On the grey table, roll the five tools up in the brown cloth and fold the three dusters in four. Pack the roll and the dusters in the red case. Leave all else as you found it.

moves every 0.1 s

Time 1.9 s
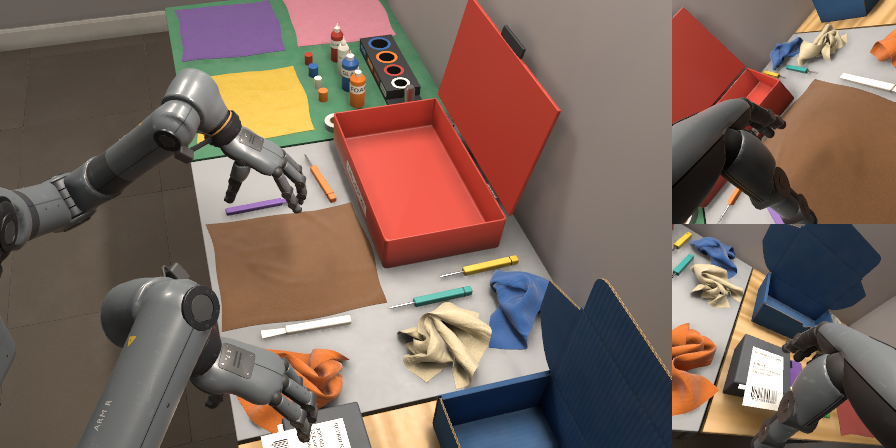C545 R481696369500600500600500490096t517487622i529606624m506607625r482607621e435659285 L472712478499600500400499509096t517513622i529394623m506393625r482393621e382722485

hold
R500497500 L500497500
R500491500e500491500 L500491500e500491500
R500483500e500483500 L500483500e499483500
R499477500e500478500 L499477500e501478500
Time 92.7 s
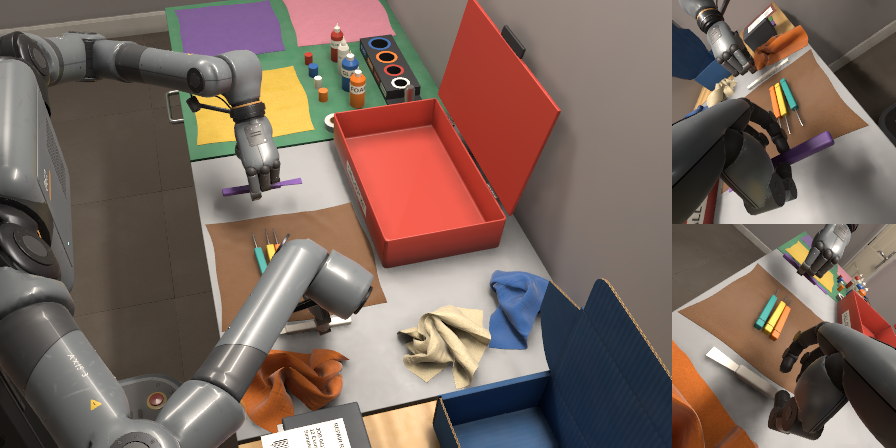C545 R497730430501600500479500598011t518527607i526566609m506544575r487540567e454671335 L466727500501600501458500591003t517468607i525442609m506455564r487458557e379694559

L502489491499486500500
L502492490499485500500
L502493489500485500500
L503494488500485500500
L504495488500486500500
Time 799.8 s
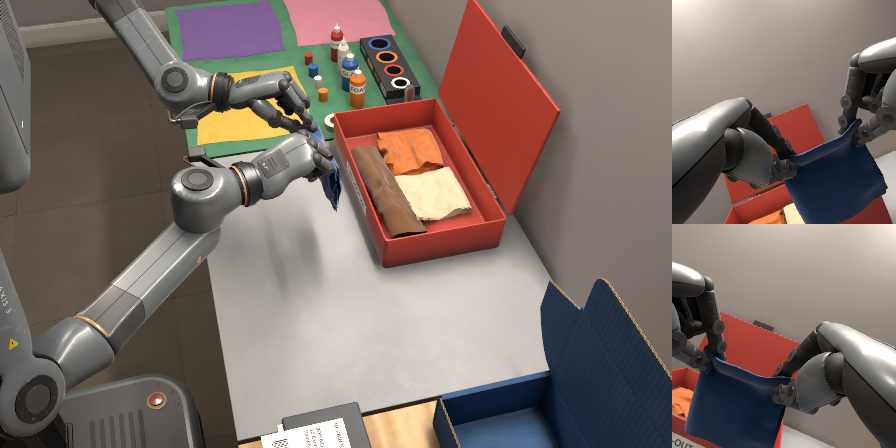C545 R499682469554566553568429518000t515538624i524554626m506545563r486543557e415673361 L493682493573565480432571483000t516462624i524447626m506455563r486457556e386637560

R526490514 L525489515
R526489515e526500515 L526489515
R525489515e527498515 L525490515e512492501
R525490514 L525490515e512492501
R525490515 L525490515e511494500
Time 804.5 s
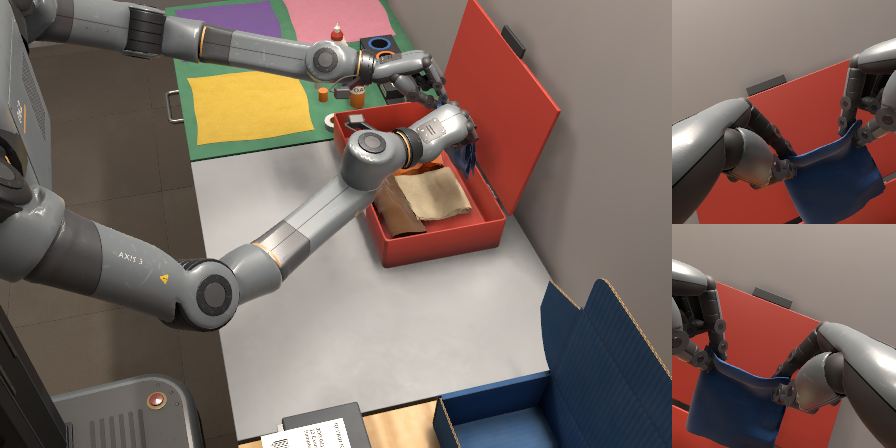C545 R557693498552568552571432519000t515538624i524554626m506545563r486543557e458681401 L551692522571568479429568482000t516462624i524447626m506455563r486457556e414670543

R499520499e500521499 L500520500e500519501
R499520499e500521500 L500520500e500520500
R500519500e500520500 L500519500e500519501
R500515500e503518499 L500515500e501512506
R500509500e503512498 L500508500e501505507
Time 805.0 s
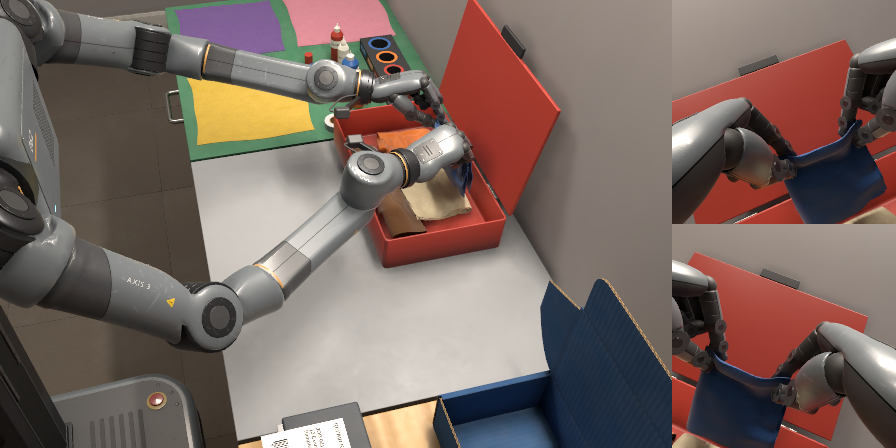C545 R557702498552568552571432519000t515538624i524554626m506545563r486543557e459692400 L551702522570568480429568482000t516462624i524447626m506455563r486457556e414679544

Le500501503
Le500500500
Le499501499
L499501500e500501500
Le500500500
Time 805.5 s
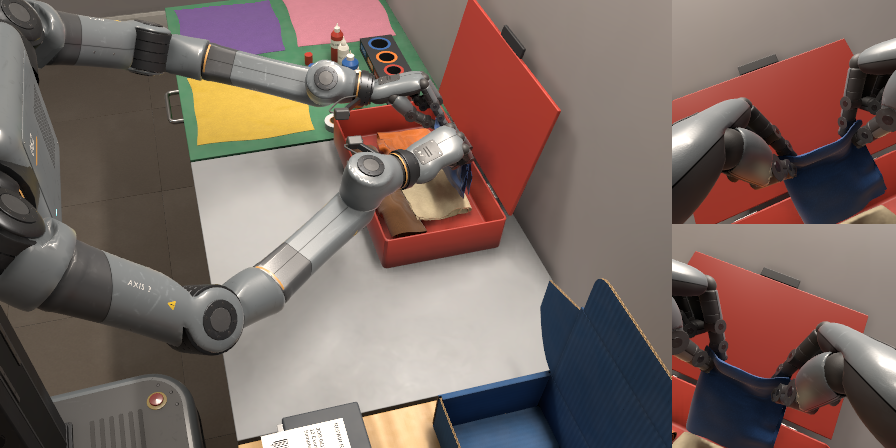C545 R557702498552568552570432519000t515538624i524554626m506545563r486543557e459693400 L551702522570568479429568482000t516462624i524447626m506455563r486457556e414680545

Le500500500
Le500500500
hold
R500499500 L500499500
hold
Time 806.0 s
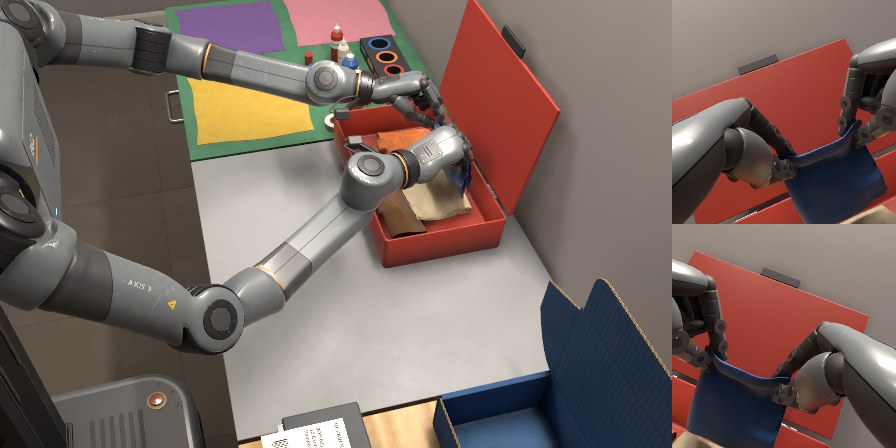C545 R557702498552568552571432519000t515538624i524554626m506545563r486543557e459693400 L551702522571568480429568482000t516462624i524447626m506455563r486457556e414680545

hold
R501500500 L501500500
R502501501 L502500501e500513490
R503502502 L504500500500500499500e500519483
R504502501 L505500499e502518481
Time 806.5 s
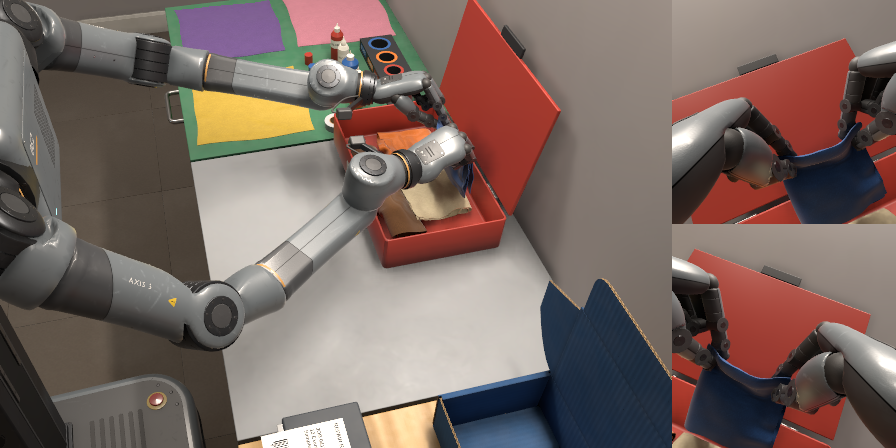C545 R558703499552568552571432519000t515538624i524554626m506545563r486543557e459693401 L552702522571567480430569482000t516462624i524447626m506455563r486457556e415684541

R505502501 L505501502e503517480
R505503502 L503504503e502517480
R503503502 L503506503e503513483
R503504501 L503505502e503508486
R503504501 L503504501e504506487
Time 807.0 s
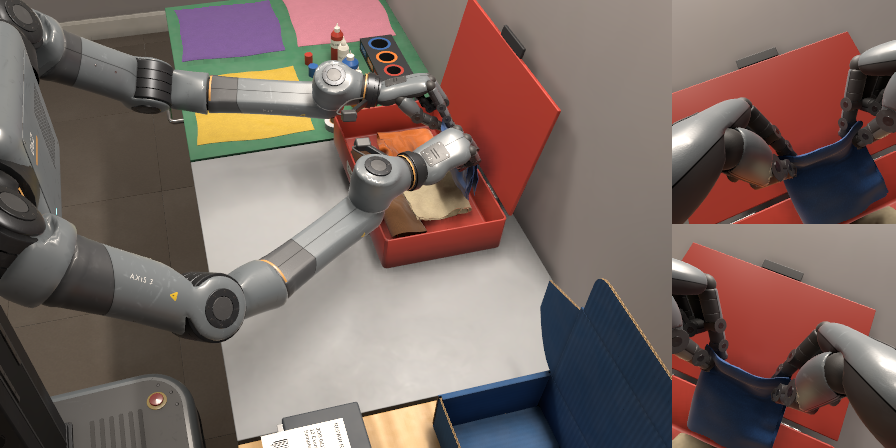C545 R561705500552568552571432519000t515538624i524554626m506545563r486543557e459692404 L554704523571567479430569482000t516462624i524447626m506455563r486457556e416691531

R503504501 L503504501e504505488
R503505501e503497502 L503505501e504504490
R502504501500500501500e504497500 L502505500500500501500e503503492
R501505500e503498499 L502505501e502502494
R500506500500500501500e502498499 L501505500e502501495
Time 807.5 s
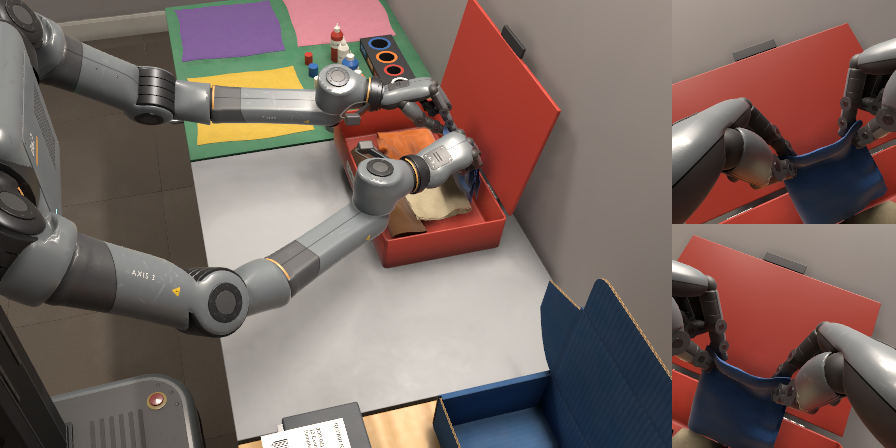C545 R562708500551569552571432519000t515538624i524554626m506545563r486543557e460690405 L555707524570568479429568482000t516462624i524447626m506455563r486457556e418694526

R501505500e502498499 L500505500499500501500e501501496
R501505500500500501500e502498500 L500505500e501501496
R500505500e502498499 L500505500500500501500
R499505500499500502500e503498497 L499505500500500502500
R498505499499500503500e503498497 L498505500500500503500
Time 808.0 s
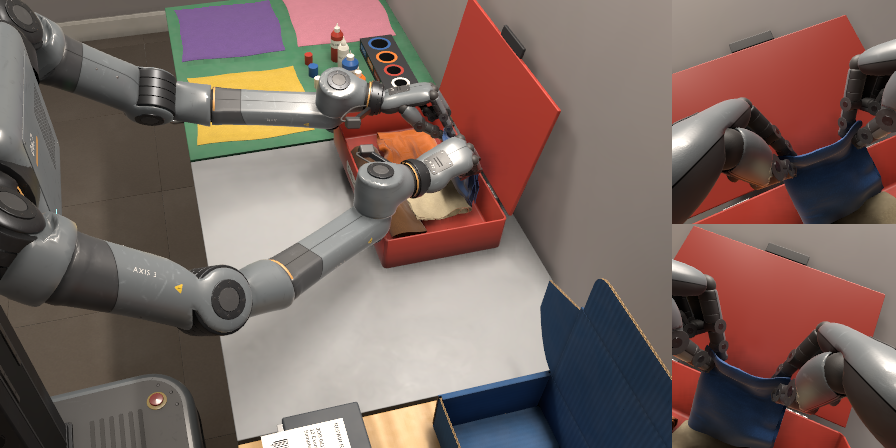C545 R562711500549570551573435519000t515538624i524554626m506545563r486543557e462689404 L555711524568570479427566481000t516462624i524447626m506455563r486457556e418694526

R498504500 L498504500499500502500
R498505500499500502500 L498504500499500502500
R497505499499500503500 L498505499499500503500
R497504499 L498504499500500503500
R497505499499500502500 L497505499500500502500
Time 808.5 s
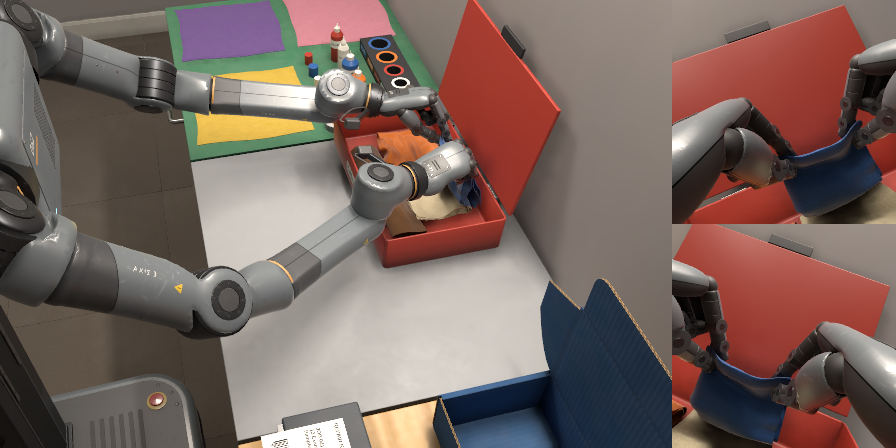C545 R560713500547573550576438520000t515538624i524554626m506545563r486543557e462689404 L554713523565573478424562481000t516462624i524447626m506455563r486457556e418691531

R497504499499500503500 L496504499499500502500
R497503499 L496504499499500502500
R497504499500500502500 L497503500500500503500
R497505499500500503500 L497504499500501503500
R497504500499500503500 L497504500499500503500
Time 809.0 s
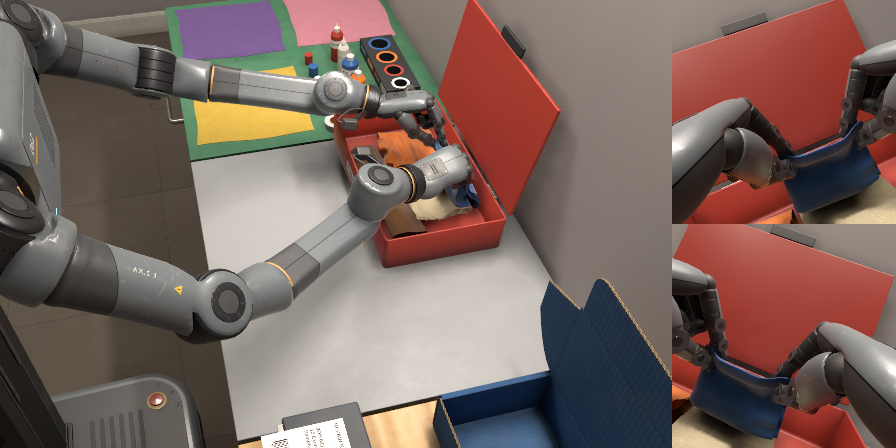C545 R558716499543576550579442520000t515538624i524554626m506545563r486543557e462689402 L552716523562575477421558480000t516462624i524448626m506455563r486457556e417687536

R497504500499500503500 L497505499499500503500
R497503499499500503500 L497503500500500503500e500496504
R497504498499500503500 L497505499499500503500e499499502
R497504499499500503500 L497504499499500503500e499499503
R497504500499500503500 L497504499499500503500
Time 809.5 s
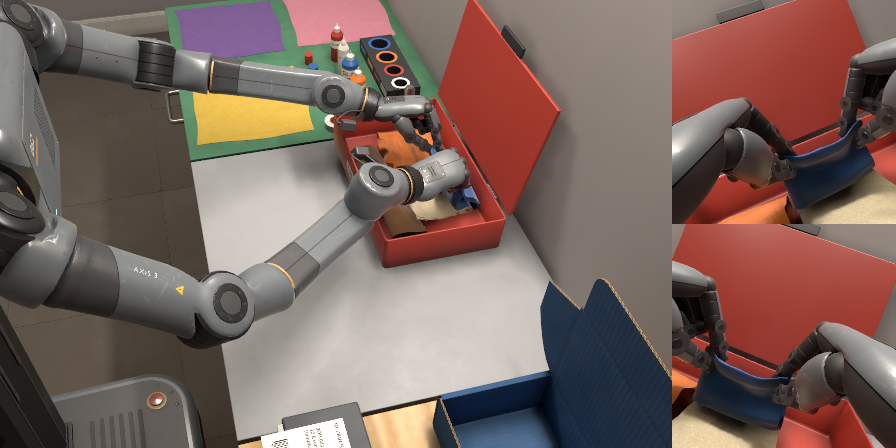C545 R557718499539579548582447521000t515538624i524554626m506545563r486543557e463689400 L551718522558578476418554479000t516462624i524448626m506455563r486457556e417685539

R497504499499500503500 L497504499499500503500e499502499
R497504499499500503500 L497504499500501503500e498507494
R497504499499500503500 L497503499500501503500e497510491
R497504499500500503500 L497503499499500503500e498510491
R497504499500500503500 L497504499499500503500e498509491
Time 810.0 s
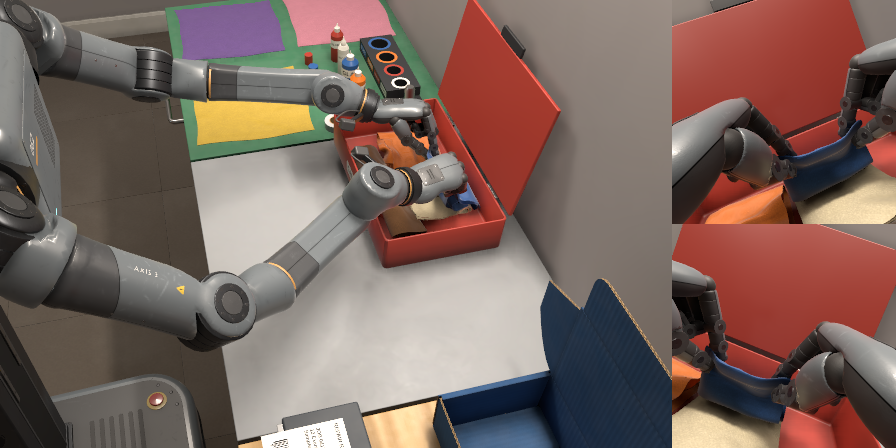C545 R555721498534581547585452522000t515538624i524554626m506545563r486543557e464688399 L549720522553581474415549478000t515462624i524448625m506455563r486457556e416688536

R496504500499500503500 L497504499499500503500e498509491
R496503500499500503500 L496504500499499504500e498508492
R497503499499500503500 L497503500e499505495
L498502500500500502500e500502497
hold
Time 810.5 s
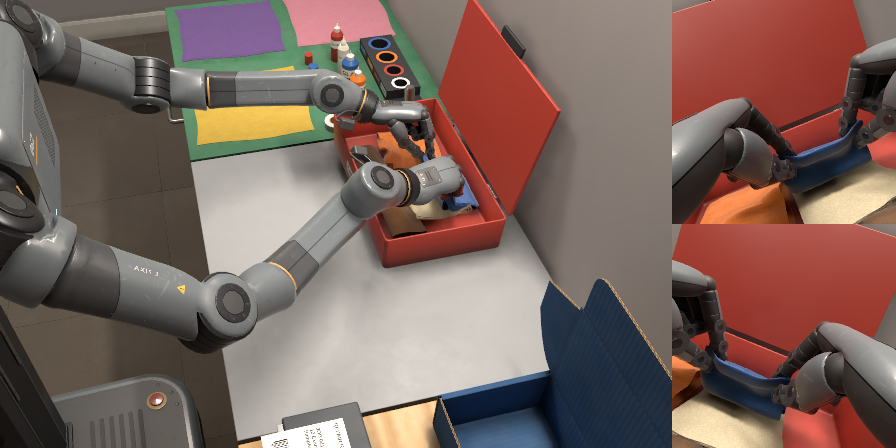C545 R553722498530583546587456522000t515537624i524553626m506545563r486543557e464688398 L547722522549583474413544477000t515462624i524448625m506455563r486457556e415692532

R500500500
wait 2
R499500500500500501500
R499501500 L499501499500500501500
R498501499499500501500 L498502499500500502500e499504495
R497503499499500503500 L497502499499500502500e499506492
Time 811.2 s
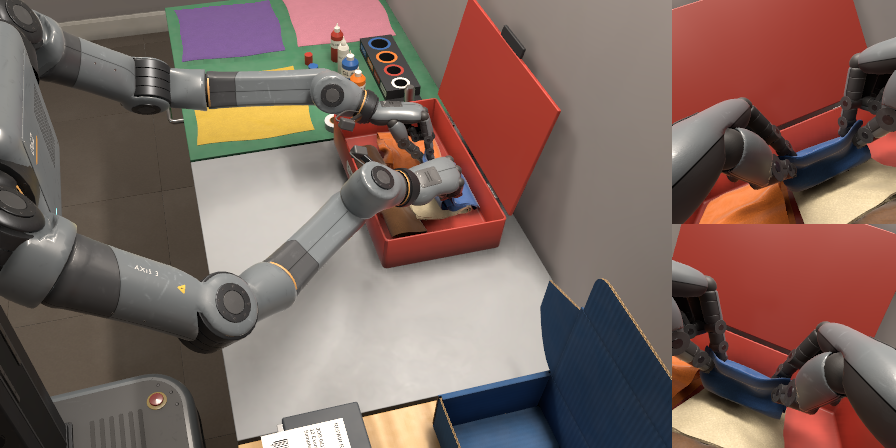C545 R553723498529584546588457523000t515537624i524553626m506545563r486543557e464687398 L547723522548584474412543477000t515462624i524448625m506455563r486457556e415692531

R497503499499500503500 L497503499499500503500e499506492
R497503499499500503500 L497503499499500503500e500505493
R496504499499500504500 L497503499499500503500e500505493
R496503499499500504500 L497503499499500504500e500504493
R497503499499500503500 L496504499500500504500e500504493
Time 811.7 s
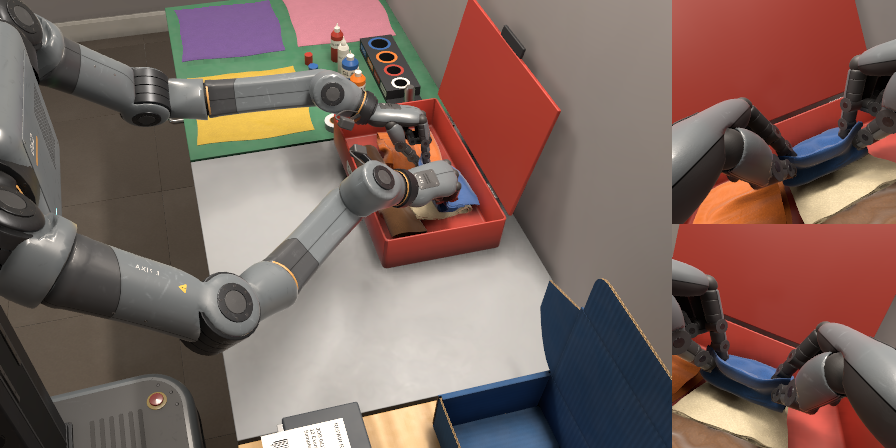C545 R551725497523587544590464523000t515537624i524553626m506545563r486543557e465687397 L545725521542586472410537477000t515462624i524448625m506455563r486457556e415695527

R497504499499500503500 L496504499500500504500e500504493
R496504499499500504500 L496504499499500504500e501503493
R496503499499500504500 L497503500499500504500e501503493
R497503499499500504500 L497503499499500503500e501502493
R497504499499500504500 L496503499499500504500e501502494
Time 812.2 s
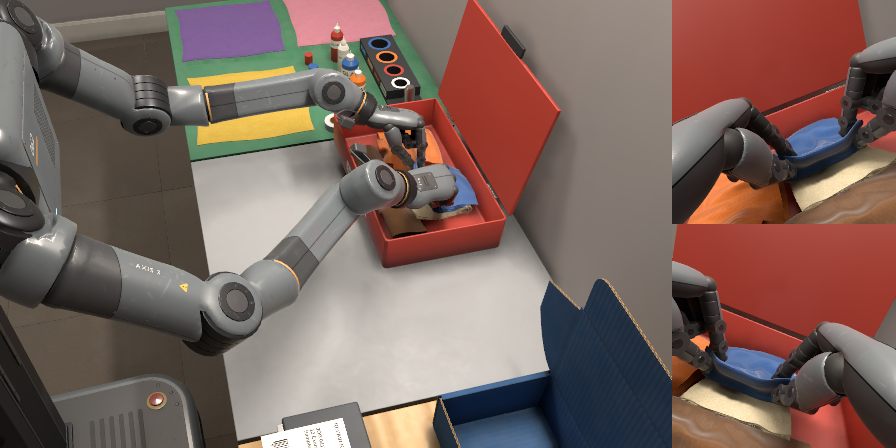C545 R549727497517589542593471524000t515537624i524553626m506545563r486543557e466685396 L543727520536588470408530476000t515462624i524448625m506455563r486457556e415697523

R496503499499500504500 L496503499499500504500e501502494
R496503499499500504500 L497503499499500504500e502502494
R496503500499500504500 L497503499499500504500e502501494
R497503500499500504500 L497503499500500504500e502501495
R498502499 L497502500500500503500e501501496
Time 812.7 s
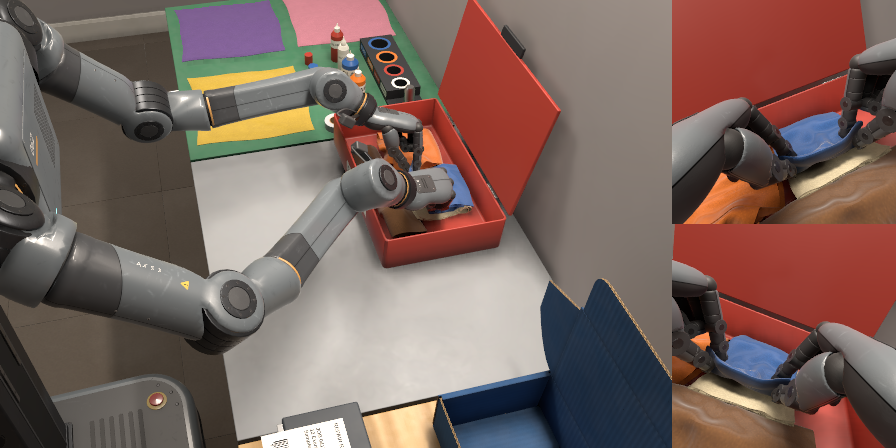C545 R547729496511591541595478524000t515537624i524553626m506545563r486543557e467684396 L540729520529590469406522476000t515462624i524448625m506455563r486457556e416698520

R498501499500500501500
R499501499500500501500
L500500500
hold
hold
Rt502511497i499489496m500500501r500500501 L500500500t502490497i499511496m500500501r500500501
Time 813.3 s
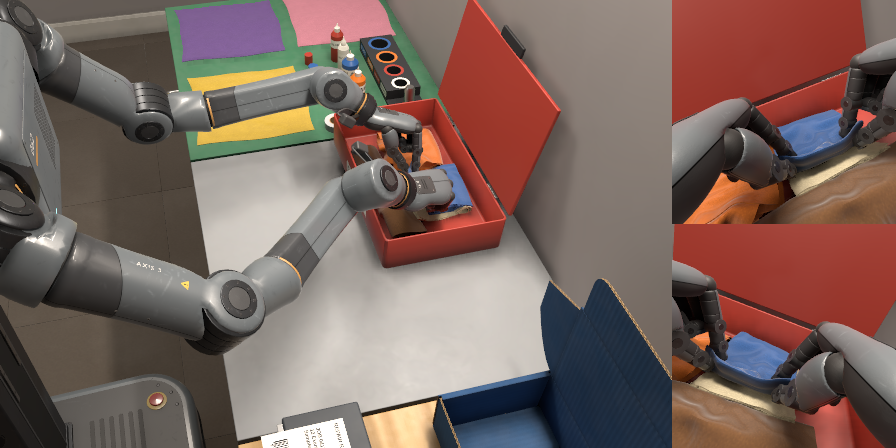C545 R546730496509591541595479524000t515537624i524553626m506545563r486543557e467684396 L540729520528591469405521476000t515462624i524448625m506455563r486457556e416698519

R501499500t502500499i500501499m500499505r500499505 Lt502501499i500499499m500501505r500501505
Rt502489499i502515500m500501508r500497507 L501500500t501512500i501486500m500500506r500500507
R502499501t502486499i502519500m500500509r500499505 L502499500t502515500i502480501m500501508r500502508
R502499501t501486500i502515499r500499505 L502498500t501514499i502484499m500500507r500502506
R501498501t500493500i501505499m500499504r500500504 L501498500t501507499i501493499m500500505
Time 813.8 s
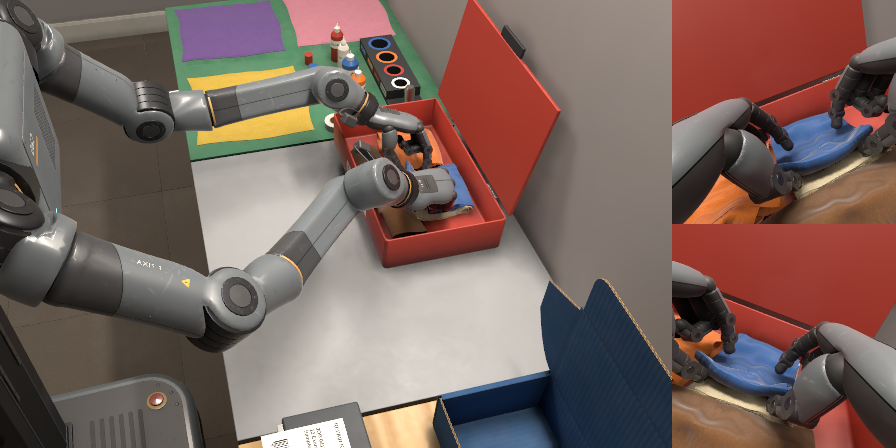C545 R547729496509591541595479524018t517523624i526571625m506544574r487540565e467684397 L541729520528591469405521476017t517477624i526430625m506456573r487460566e417698519

R500496500 L500497500i500499499
R499495500 L500495500
R498493500 L499492500e500501496
R497490499 L497490499t499500500e500503492
R496486498 L495487499e499504491
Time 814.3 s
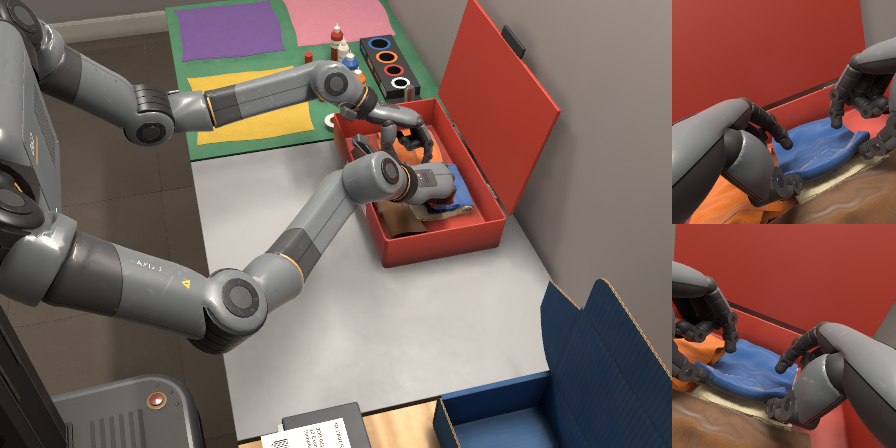C545 R546725496509591541595479524018t517522624i526570625m506544575r487540567e468683395 L540725520528591469405521476019t517478623i526430625m506456575r487460567e417698518

R495483498 L495483499e500504491
R494479499500500499500 L494479499e500504490
R494475499500500498500 L493475498500500499500e500504489
R492470499501500498500 L492470498500500497500e499504490
R491467498501500497500 L491467498501500496500e498504490
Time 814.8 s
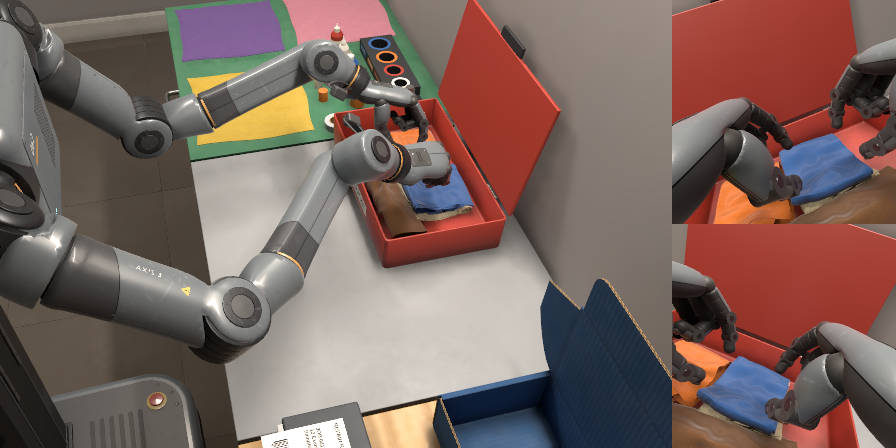C545 R543711495512590542594476524018t517522624i526570625m506544575r487540567e470681391 L537711519531590469406524475019t516478623i526430625m506456575r487460567e416701512

R491467498501500496500 L491468498501500496500e499503491
R492470498501500495500 L492470498501500496500e500502493
R494476499501499496500 L495476498501500496500e500502495
R497484499501500497500 L497484499501500497500e500501497
R498491500 L498491499
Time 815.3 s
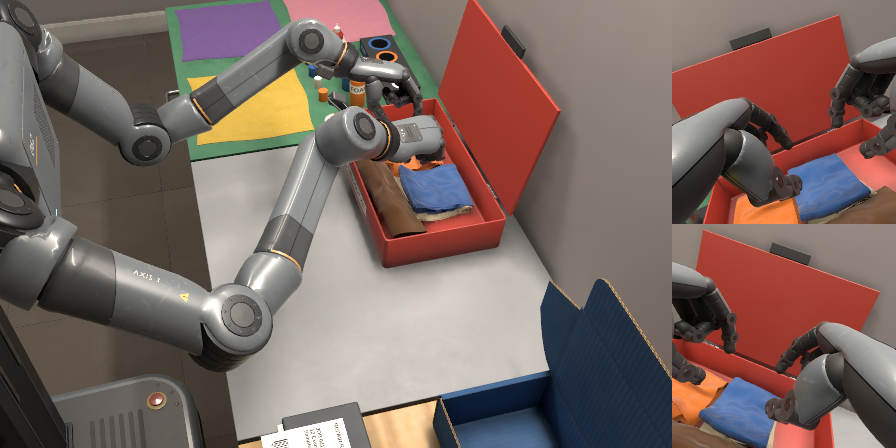C545 R540698495519588543592469523018t517522624i526570625m506544575r487540567e471679386 L534698518537588471408531476019t516478623i526430625m506456575r487460567e416702509

R499497500
hold
hold
R500500499t500499500i500501500 Lt500501500i500498500
R498499497499500500500t500494500i501506500 L497499500t500507500i500493500
R495497493499500499500t500488500i501512500 L494497500501500499500t500512500i501488500
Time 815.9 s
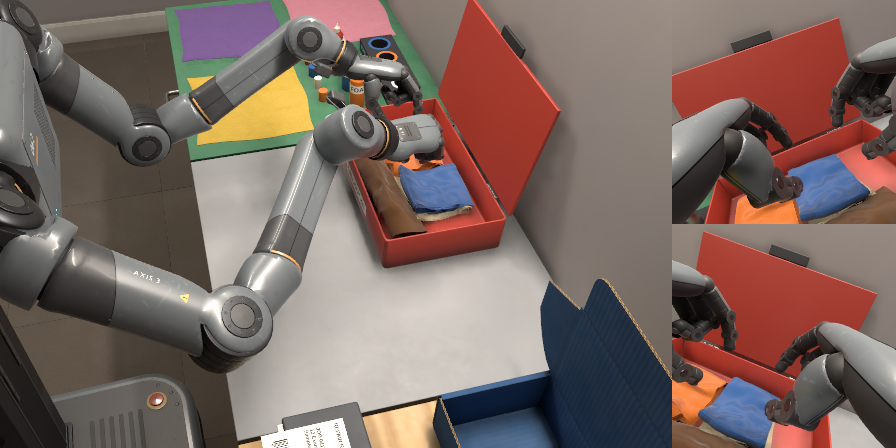C545 R539698494519589542592469523024t517519624i526574625m506544575r487540567e471679386 L533698518537588471408531476025t516482623i526425625m506456575r487460567e416702508

R491495487499500498500t500484500i502516500 L489495500t500516500i501484500
R487493480498501498500t500487500i501512500 L483493499501500499500t500512500e491507493
R484492475497501498500 L479492498502500499500e488509491
R482491472496501498500 L477492498503499499500e486509493
R482491471496501497500i500501500 L476492498503499499500e485509494
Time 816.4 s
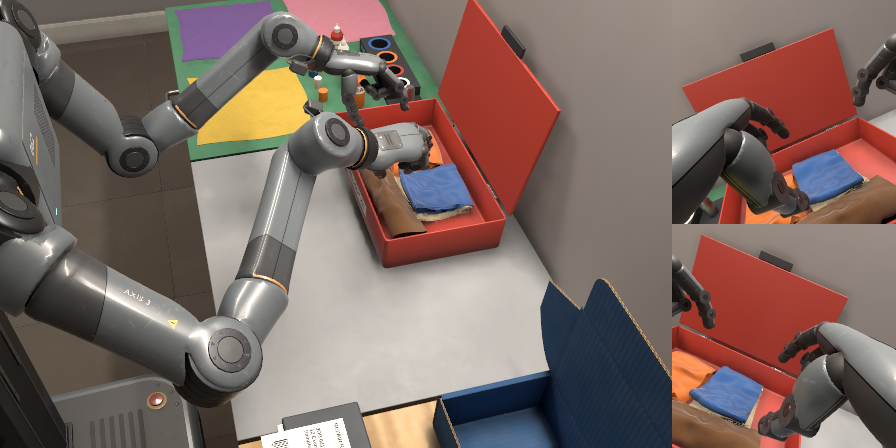C545 R531694481524589538591466523046t517504624i527588625m506544575r487540567e468680374 L522694518540588475409534476046t516496623i527411625m506456575r487460567e410706505

R482492471497502497500 L476492498502500498500e485509494
R482493470497502497500 L476493498502500498500e485509494
R482494470496501497500 L476494498502499499500
R482495470496501498500 L475495498502499499500
R482496470496501498500 L475496498502500499500
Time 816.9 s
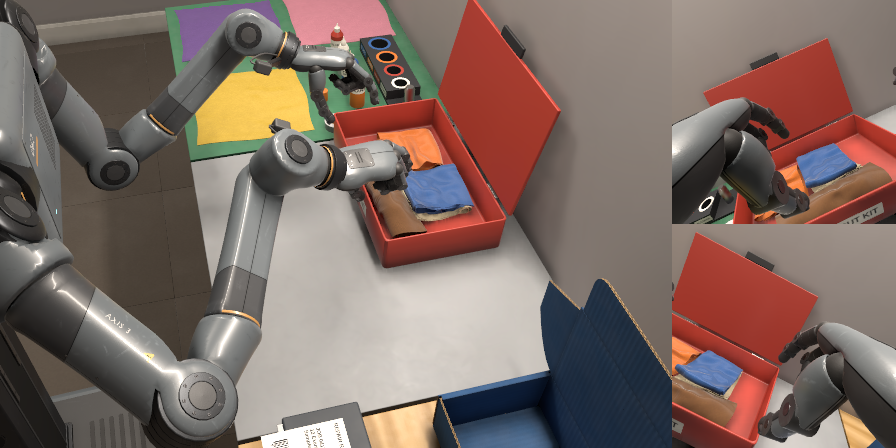C545 R522690464530590532590462523046t517503624i527589625m506544575r487540567e463679359 L509690516543588479411538477046t516496623i527411625m506456575r487460567e401711502

R482496470497502498500 L475496498502500499500
R482496470497502498500 L475496498502499500500
R482497470496501498500 L475497497502499500500
R483497469496501498500 L476498497502499499500
R483498469497502498500 L475498498502500499500
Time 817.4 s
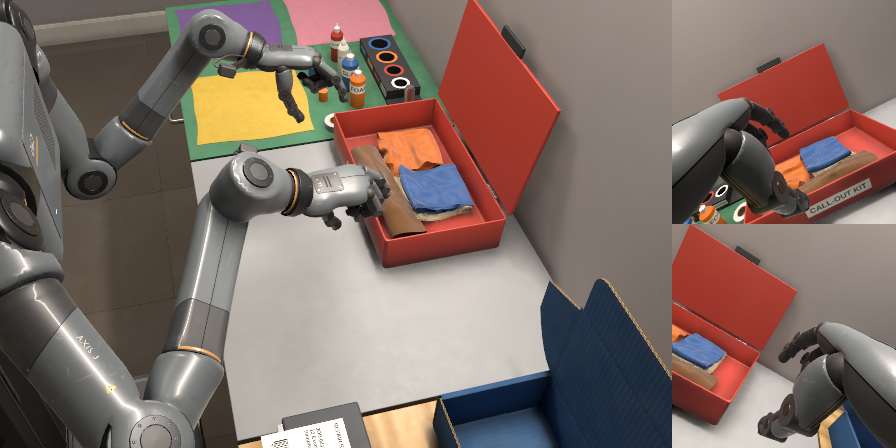C545 R512688446535590525588459523046t517503624i527589625m506544575r487540567e454676343 L495689515545588484412541477046t516496623i527411625m506456575r487460567e390715499

R483498470497502498500e480484473 L475498498502500499500
R485499473497501498500e480484476 L478499498
R487499479497501498500e477503485 L481499498501499500500
R490499488498500499500e471542507 L487500499
R495500490499501500500e464566524 L492500499501500500500
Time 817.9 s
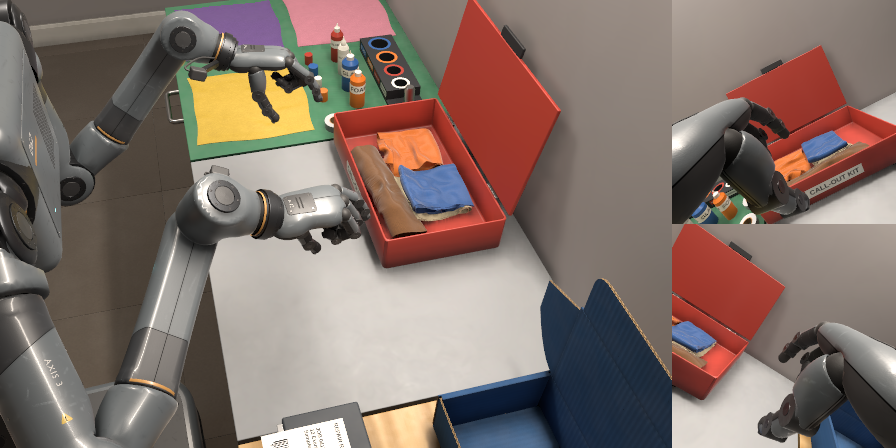C545 R505687435538590521587458524046t517503624i527589625m506544575r487540567e440679335 L485688514546588486412542477046t516496623i527411625m506456575r487460567e380716497

R499502492e474547521
R501502496e491516509
R501501499
hold
hold
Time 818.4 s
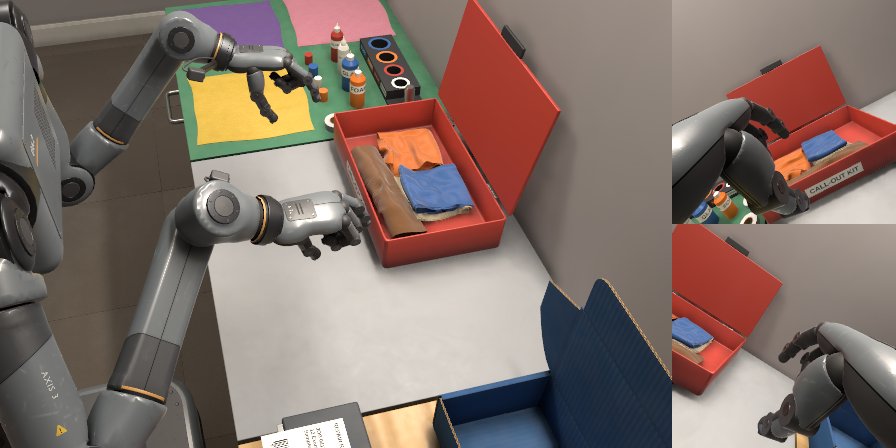C545 R505688433538590521588458523046t517503624i527589625m506544575r487540567e433691340 L484688514546588487412542478046t516496623i527411625m506456575r487460567e380716497

hold
hold
hold
hold
hold
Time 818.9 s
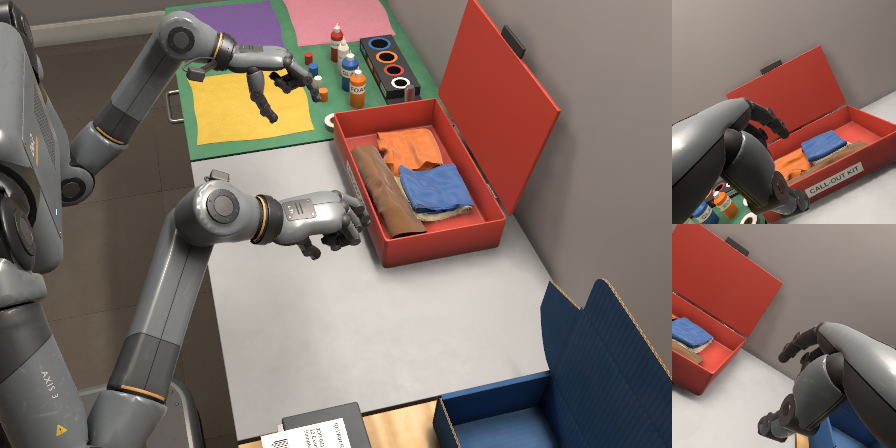C545 R505688433538590520588458523046t517503624i527589625m506544575r487540567e433691340 L484688514546588487412542478046t516496623i527411625m506456575r487460567e380716497

hold
hold
hold
hold
hold
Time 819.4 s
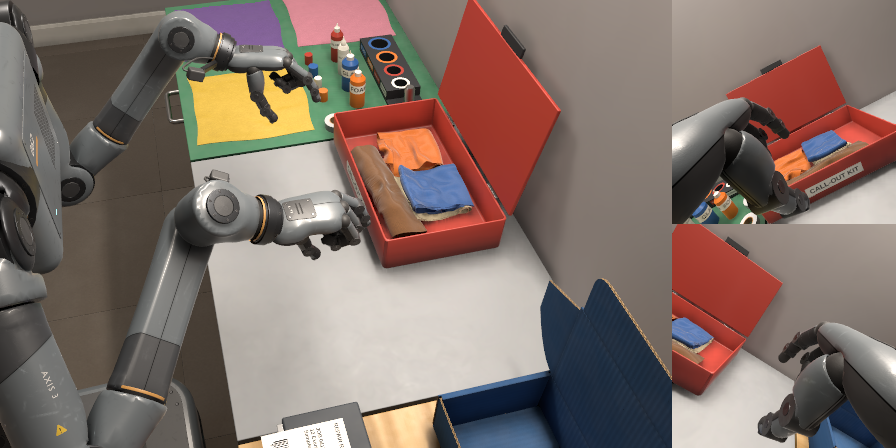C545 R505688433538590520588458523046t517503624i527589625m506544575r487540567e433691340 L484688514546588487412542478046t516496623i527411625m506456575r487460567e380716497

done
